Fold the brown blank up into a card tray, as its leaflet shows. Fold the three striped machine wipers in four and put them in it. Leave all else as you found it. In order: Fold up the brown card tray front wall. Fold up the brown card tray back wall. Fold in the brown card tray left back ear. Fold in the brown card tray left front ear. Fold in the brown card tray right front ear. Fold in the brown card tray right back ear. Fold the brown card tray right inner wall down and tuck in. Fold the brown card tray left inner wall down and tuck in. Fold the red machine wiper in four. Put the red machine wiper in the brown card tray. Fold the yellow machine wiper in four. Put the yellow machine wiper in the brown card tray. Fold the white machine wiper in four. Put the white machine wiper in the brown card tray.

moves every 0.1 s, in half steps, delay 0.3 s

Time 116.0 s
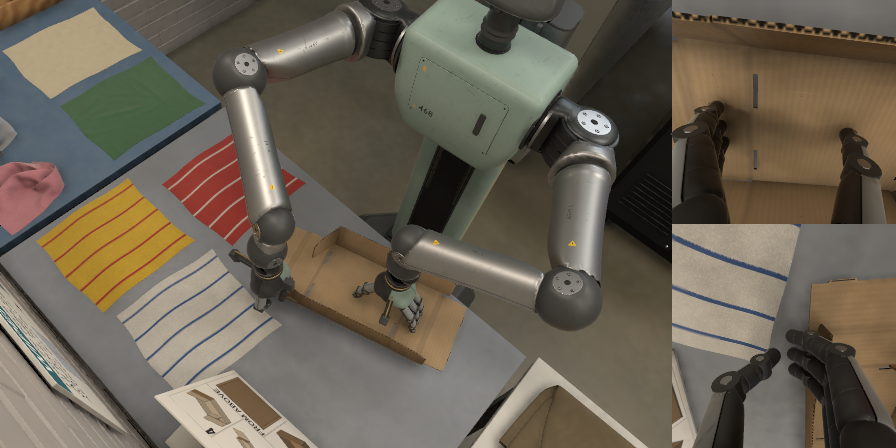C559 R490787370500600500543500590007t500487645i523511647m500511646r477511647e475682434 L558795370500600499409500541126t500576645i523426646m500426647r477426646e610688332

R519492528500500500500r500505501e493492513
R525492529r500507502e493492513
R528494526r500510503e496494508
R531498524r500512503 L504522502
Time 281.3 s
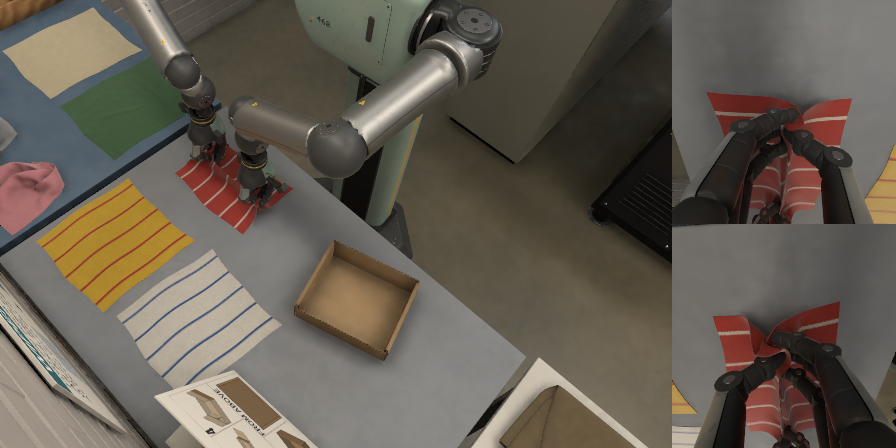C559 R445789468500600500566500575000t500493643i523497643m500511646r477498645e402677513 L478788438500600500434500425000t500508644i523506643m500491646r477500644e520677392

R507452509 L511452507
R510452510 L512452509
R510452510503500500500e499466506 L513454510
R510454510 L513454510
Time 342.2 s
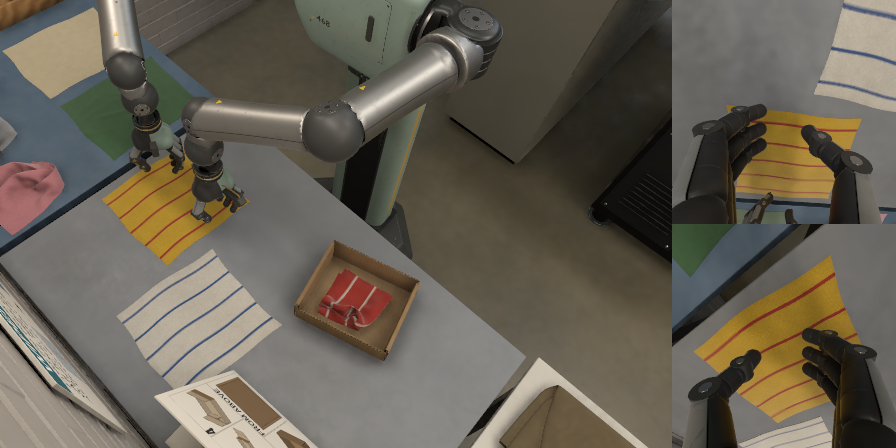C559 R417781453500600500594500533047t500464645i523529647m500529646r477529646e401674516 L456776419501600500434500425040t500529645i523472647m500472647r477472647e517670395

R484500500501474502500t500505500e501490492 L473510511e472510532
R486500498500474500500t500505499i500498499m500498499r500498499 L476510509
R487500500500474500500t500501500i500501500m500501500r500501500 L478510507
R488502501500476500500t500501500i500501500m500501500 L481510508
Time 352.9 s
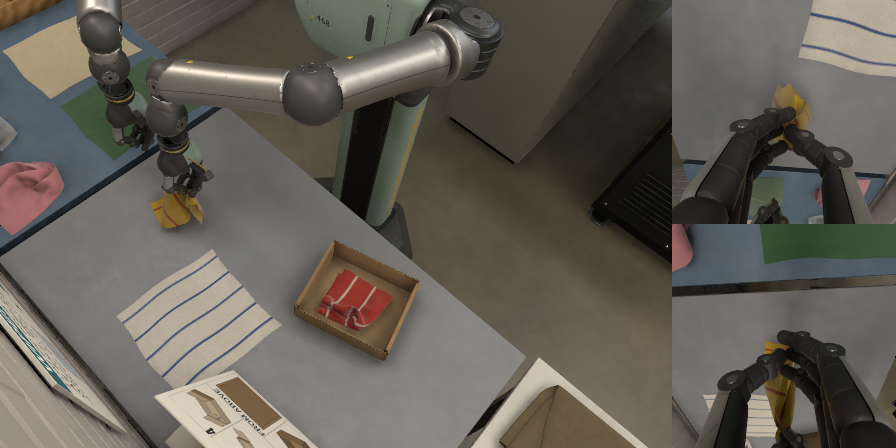C559 R408760453501600500566500575000t500495643i523502645m500509647r477501645e401661521 L441759423500600501433501425000t500509644i523504645m500492647r477499645e509662406

Rt500468493i500528494m500529494r500523495
Rt500482495i500514495m500513496r500516495
hold
hold
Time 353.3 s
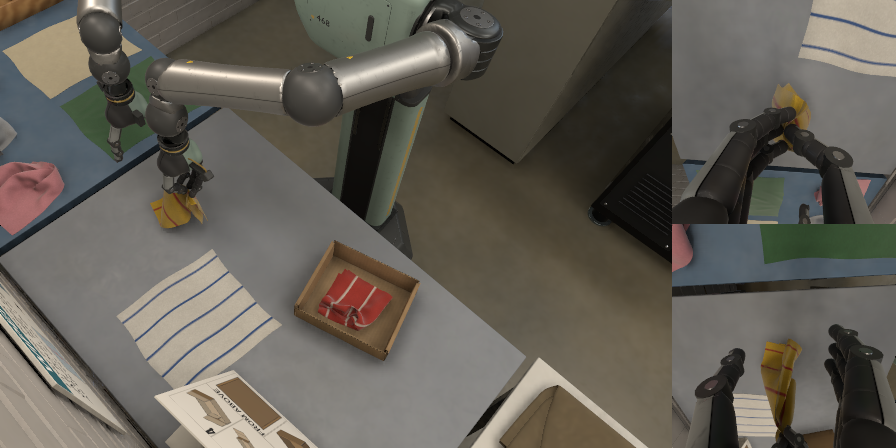C559 R408760453501600500566500575110t500438650i523565650m500566649r477562651e401661521 L441759423500600501433501425000t500509644i523504645m500492647r477499645e509662406

R505502493503502500500t500498499i500499500m500499500r500501499 L504500502
R506506488503504498500t500503499i500495500m500495500r500496500 L505502503t500489494i500503498m500510496r500504498
R506508482505506496500t500507499i500492500m500492500r500492500 L506504501t500486493i500504498m500511496r500505498
R505508483505506496500t500509499i500490500m500490500r500490500 L506504501i500504498m500511495
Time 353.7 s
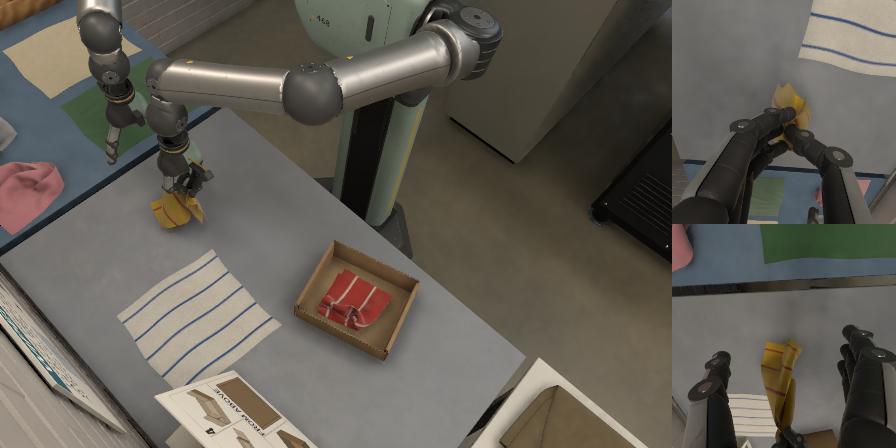C559 R408760453501600500566500575126t500426646i523573646m500574647r477573647e401661521 L441759423500600501433501425000t500509644i523504645m500492647r477499645e509662406

R506510482505506496500t500510500i500490500m500490500r500489500 L507504502
R506512482503506495500t500509500i500489500m500489500r500489500 L507504502498500501500t500486493
R506512482503508495500t500507500i500489500m500489500r500489500 L507504502
R506514482505508496500t500506500i500489500m500489500r500489500 L507506502
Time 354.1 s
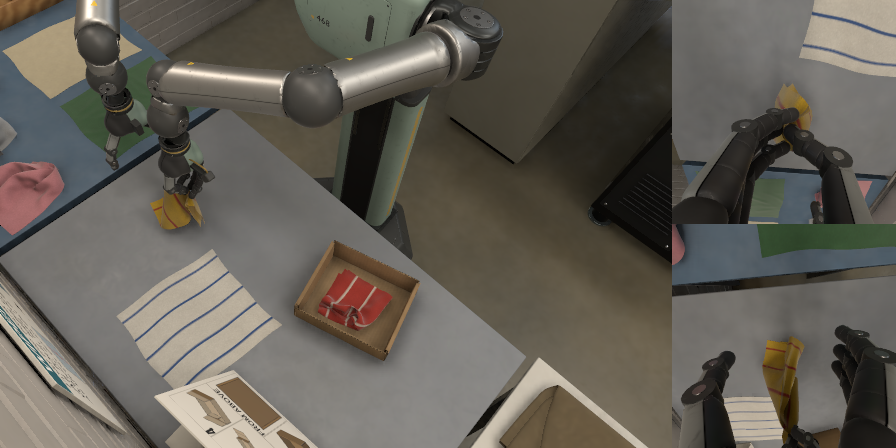C559 R408762450503600503569495572112t500434645i523563647m500564647r477564647e402662516 L441760423500600501433501425000t500509644i523507643m500491648r477502644e509662406

R508514481505508496500t500506500i500489500m500489500r500489500 L507506502
R508514481505506496500t500507500i500489500m500489500r500489500 L507506502
R508516484505506496500t500508499i500488500m500489500r500489500 L507506502
R509518483503508495500t500509499i500488500m500489500r500489500 L507506502
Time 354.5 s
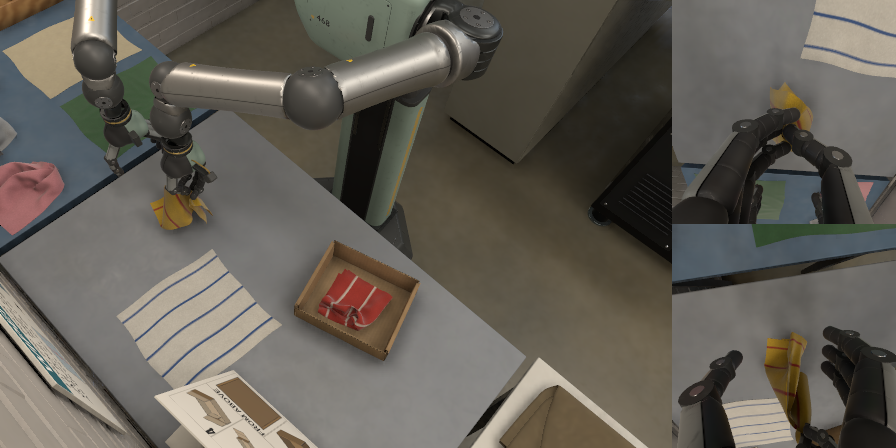C559 R409765446507600506573490568091t500442646i523550647m500551647r477551647e403664509 L442762424500600500433500425000t500508644i523508643m500491647r477503644e509663405

R509516483503508495500t500510500i500488500m500488500r500489500 L507506502
R510516484506508495500t500510500i500488500m500488500r500488500 L507506502
R510516484506508495500t500510500i500488500m500488500r500488500 L507506502
R510518484503508495500t500510500i500488500m500488500r500488500 L507506502m500513495
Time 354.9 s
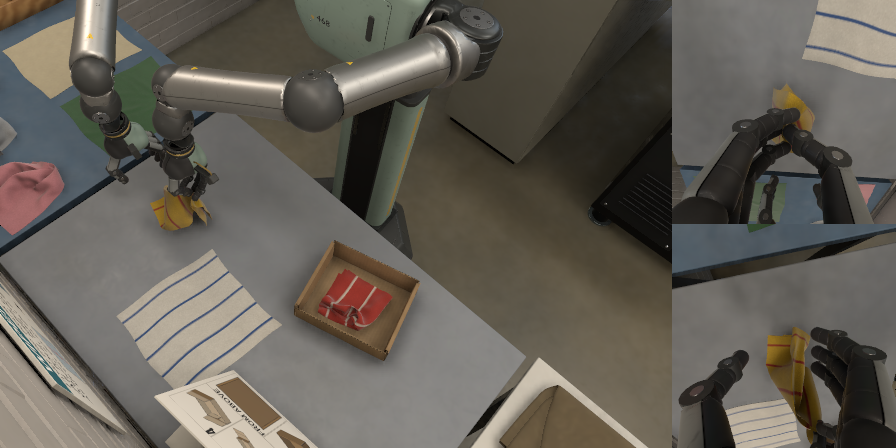C559 R410769442512599509576485563070t500450645i523537647m500538647r477538647e404667503 L443763424500600500433500425000t500508644i523508643m500491647r477503644e510664405

R512520486503508495500t500510500i500488500m500488500r500488500 L507506502
R511518489503506495500t500511500i500488500m500488500r500488500 L505506503
R511518489503506495500t500512500i500494500m500489500r500488500 L505506503
R511518489503506495500t500513499i500494499m500494499r500493499 L507504502
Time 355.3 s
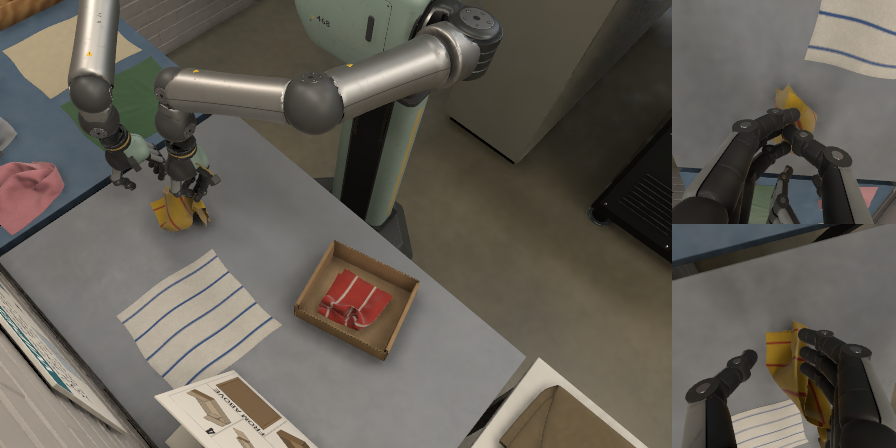C559 R412773439516598512579480559049t500459645i523525647m500526647r477526647e406670496 L443765424500600500433500425000t500508644i523508643m500491647r477503644e510665404

R511518489503506495500t500513499i500496499m500495499r500495499 L506504501
R513518490505504493500t500513500i500496500 L506506501
R511518491503504495500t500512500 L507506502
R511518491503504495500t500502499i500498499m500497499r500497499 L507504502
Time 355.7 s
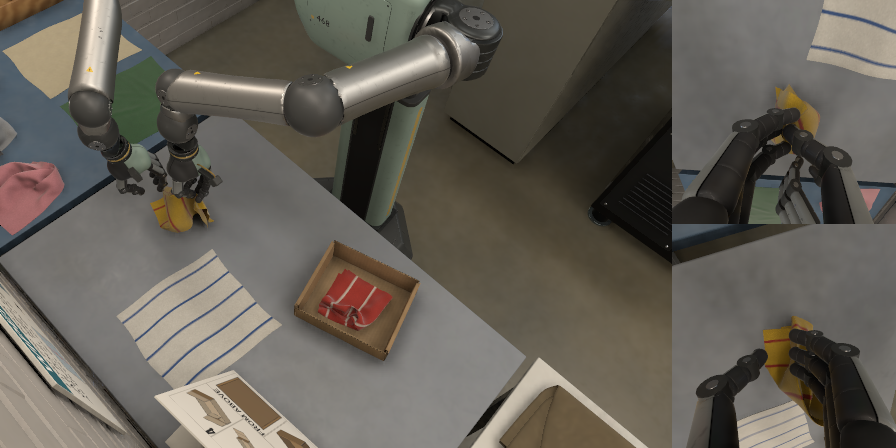C559 R414778436521597514581474553022t500473645i523514647m500513647r477512647e408674491 L444767425500600500434500425000t500508644i523508643m500491647r477503644e510666404

R509516493503506495500t500501500i500499500m500500501r500499500 L507504502
R512514493t500502500r500500501 L507504502
R511514494503504498500t500503499i500499500m500499500r500499500 L506504501
R509512495502504496500t500510497i500496499m500496498r500496499 L504502502
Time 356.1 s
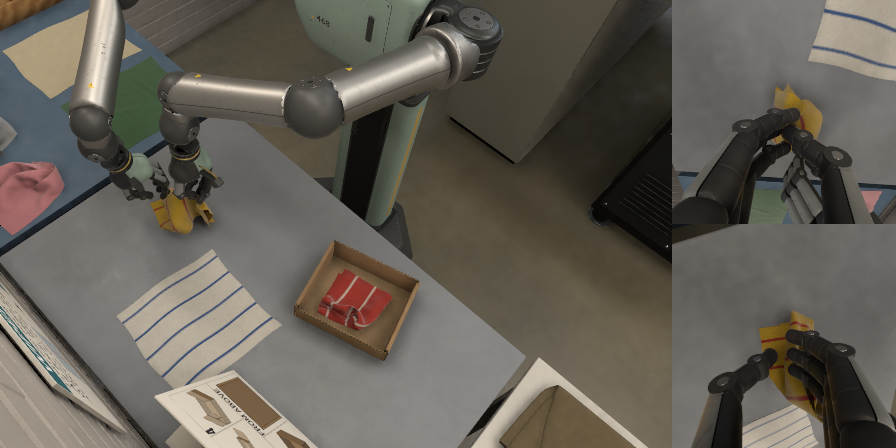C559 R416782433526595517581469550009t500483645i523511646m500510646r477510646e411677486 L445768425500600500434500425000t500508644i523508643m500491647r477503644e510667404

R508508497t500502500i500501500m500500499r500501500 L504500502
Rt500501500i500499500m500499500r500499500
Rt500499502i500502501m500502501r500503501
Rm500502501r500502500
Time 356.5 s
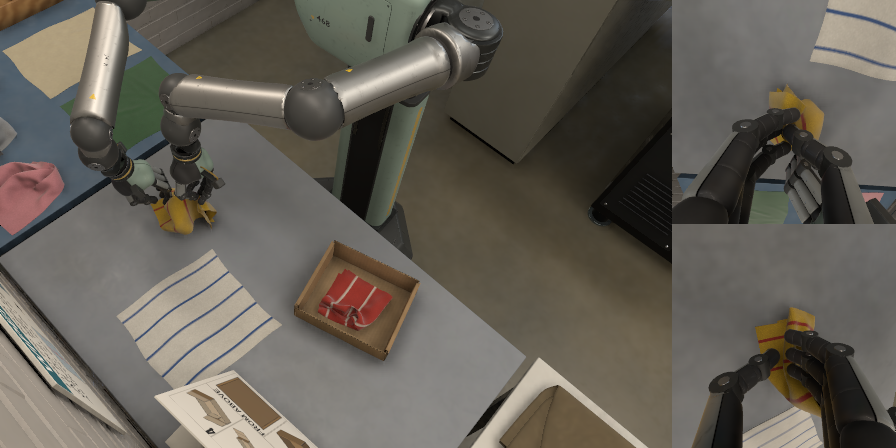C559 R418785432529594517581466547003t500488643i523509646m500509646r477508646e413680482 L445769425500600500434500425000t500508644i523508643m500491647r477503644e510668404

Rt500500501i500501500
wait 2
R502504503
R502514503
R500520503
R501520502
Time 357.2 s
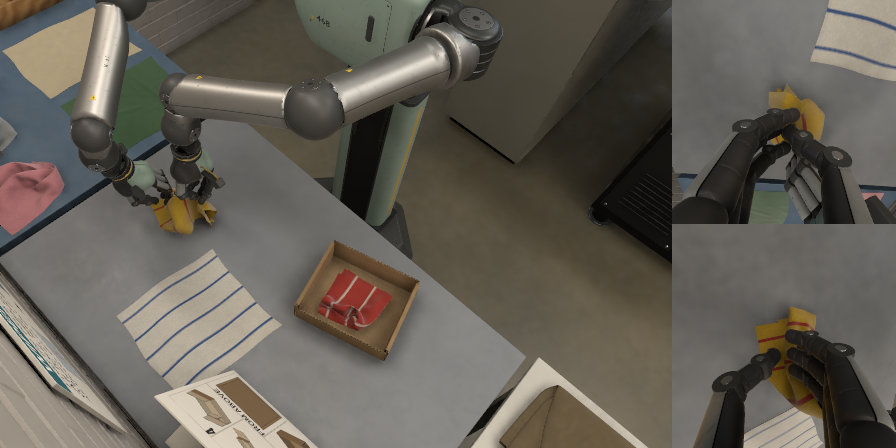C559 R418786432529594517581466547006t500487645i523511646m500511647r477511646e413681482 L445769425500600500433500425000t500508644i523508643m500491647r477503644e510668404

R503518500
R501516502
R501508502
hold
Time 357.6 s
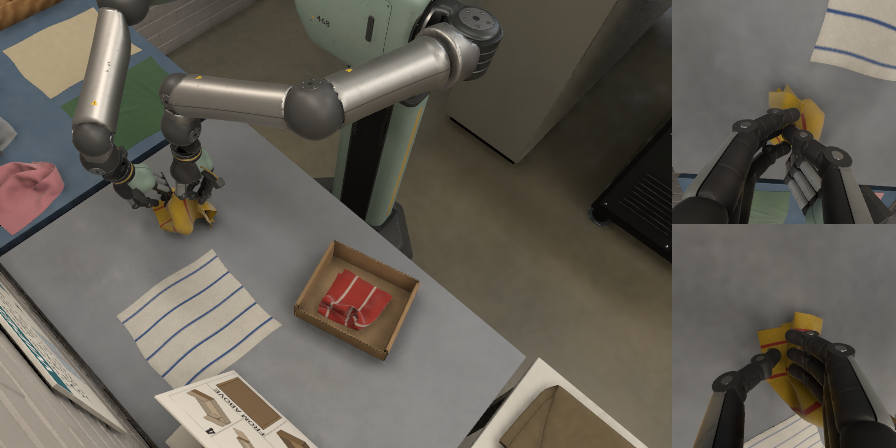C559 R417790432529594517581466547006t500487645i523511646m500511647r477511646e414683481 L445769425500600500434500425000t500508644i523508643m500491647r477503644e510668404

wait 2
R504498502
R504500502
R503502500
R503502500
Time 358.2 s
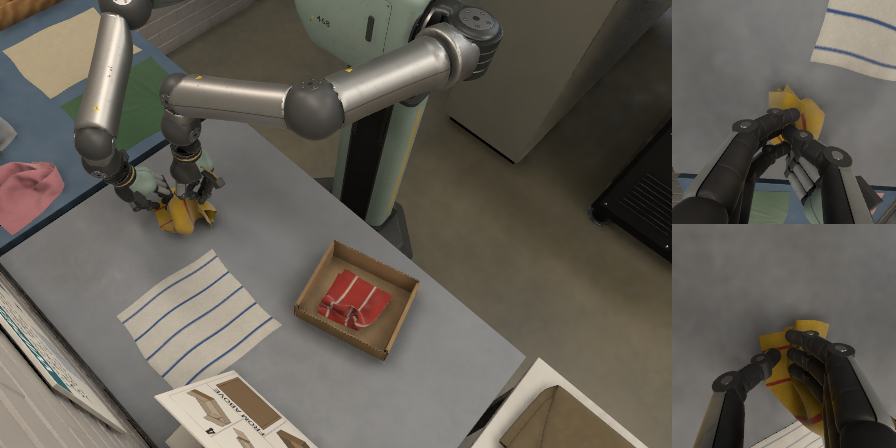C559 R417792432529594517581466547006t500487645i523511646m500511647r477511646e415685481 L445769425500600500434500425000t500508644i523508643m500491647r477503644e510668404

R504502502
hold
R502502503
hold
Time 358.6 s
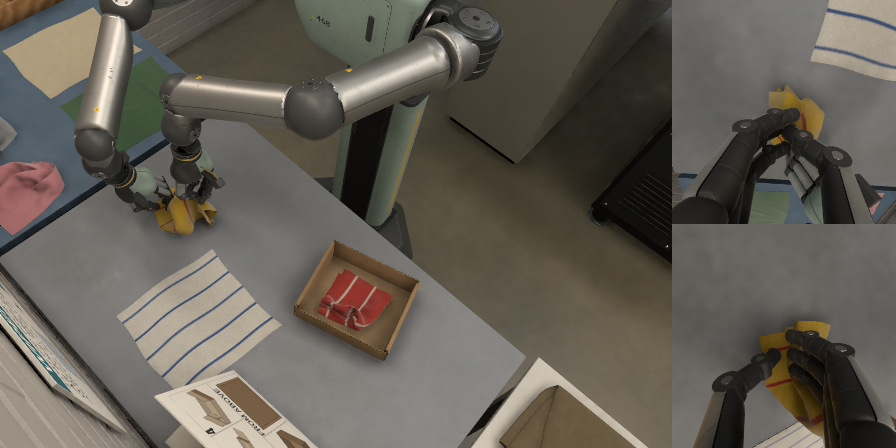C559 R417793432529594517581466547006t500487645i523511646m500511647r477511646e415685481 L445769425500600500434500425000t500508644i523508643m500491647r477503644e510668404

R503500500
hold
hold
Rt500499500
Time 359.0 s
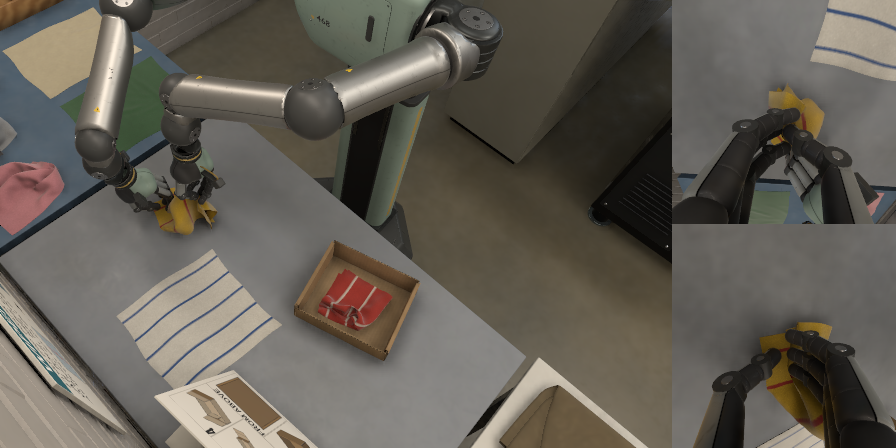C559 R417793432529594517581466547006t500488645i523511646m500511647r477511646e415686481 L445769425500600500434500425000t500508644i523508643m500491647r477503644e510668404

hold
R498500497
R493502491
R490502487
R487502487t500498501
R486500486t500497501
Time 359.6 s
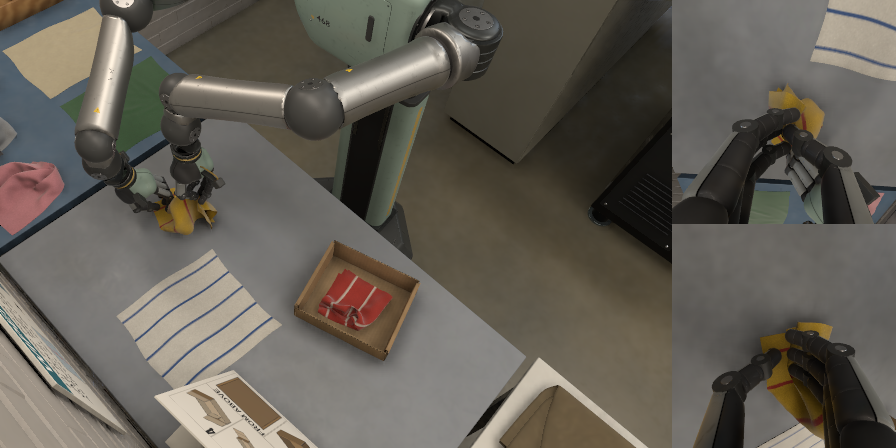C559 R417794432529594517581466547005t500488645i523511646m500511647r477511646e416686480 L445769425500600500434500425000t500508644i523508643m500491647r477503644e510668404

R483500485t500496502
R485500484
R485500484t500495502r500499500
R485502484t500494502
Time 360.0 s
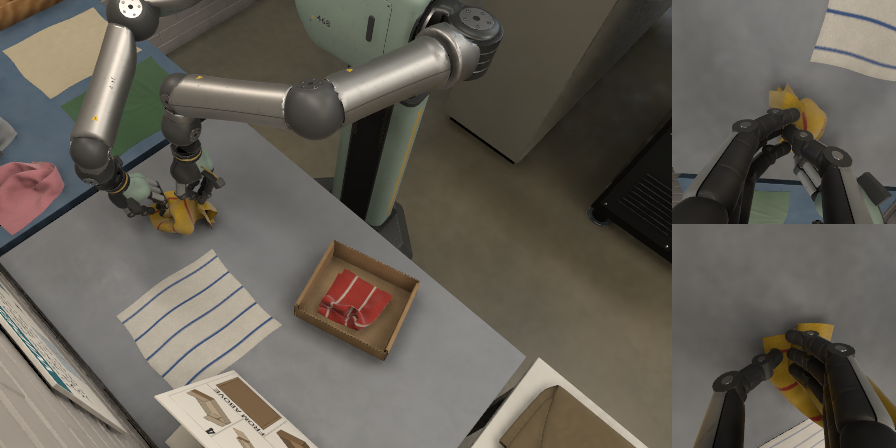C559 R413794429529594517581466547004t500490644i523511646m500511647r477511646e420687475 L445769425500600500434500425000t500508644i523508643m500491647r477503644e510668404

R485502484
R486500486t500493503
R487500487t500492503
R491500489
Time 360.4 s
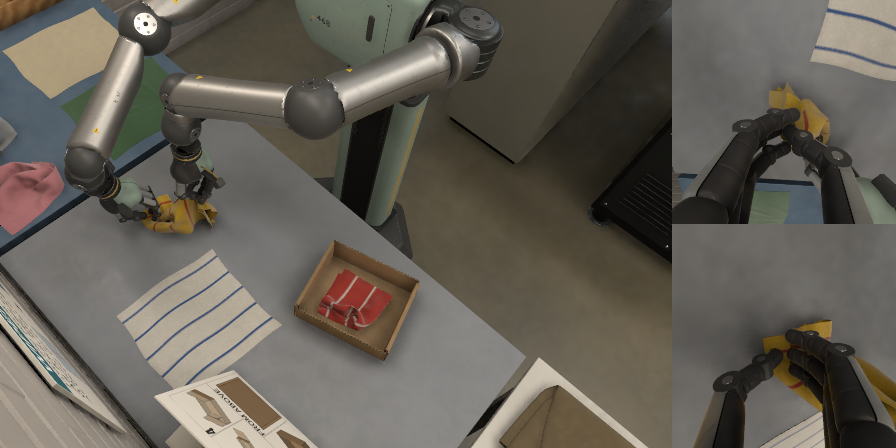C559 R409794425530594517581466547003t500490644i523511646m500511647r477511647e427690467 L445769425500600500434500425000t500508644i523508643m500491647r477503644e510668404

R498500494t500491503
R503500500500500500500
Rt500491503
Rt500492504
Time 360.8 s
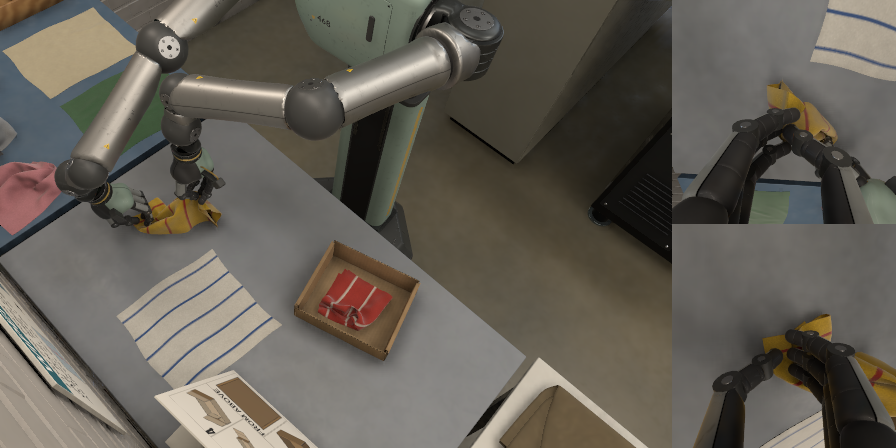C559 R406794421529594517581466547004t500489644i523511646m500511647r477511647e435694461 L445769425500600500434500425000t500508644i523508643m500491647r477504643e510668404

hold
Rt500492504e497498502
R507504505500498503500t500490503i500502500m500502500r500502500
R511504511496494511500t500485502i500506500m500505500r500505500
R516500513489488519500t500480502i500509500m500508500r500509500
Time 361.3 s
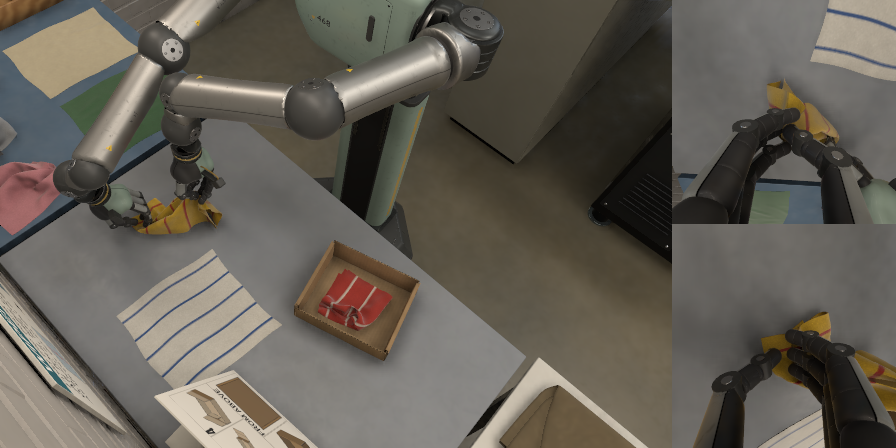C559 R405793420529594517581466547005t500488645i523511646m500511647r477511647e435694461 L445769426500600500433500425000t500508644i523508643m500491647r477504643e510668404

R517496515486482518500t500475501i500511500m500511500r500511500
R514498514488478517500t500473500i500512500m500512500r500512500
R511502514490476513500t500473499i500512500m500512500r500512500
R511502511492476509500t500474497i500512500m500513500r500512500
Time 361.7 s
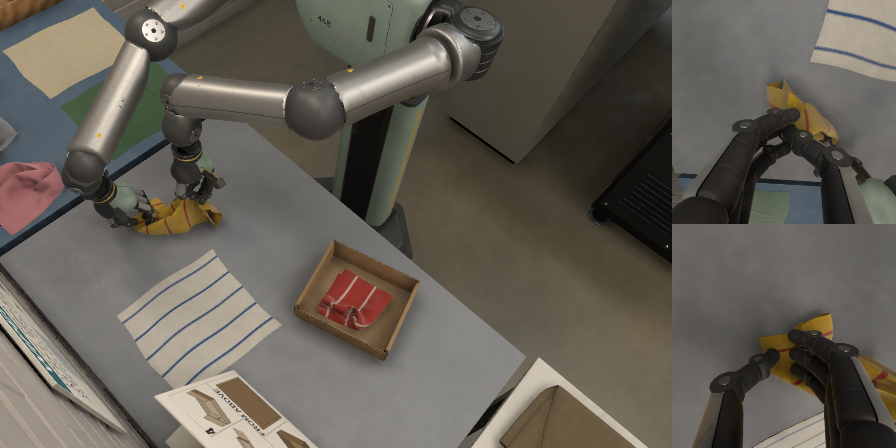C559 R406793421522597515581474552013t500484645i523515646m500515647r477515647e425689468 L445769425500600500434500425000t500508644i523508643m500491647r477504643e510668404

R510500513495478507500t500476497i500512500m500513500r500513500
R508498514497482505500t500479496i500512500m500512500r500513500
R507498512495484504500t500483497i500512500m500512500r500512500
R508500514497486502500t500497501i500512500m500512500r500512500
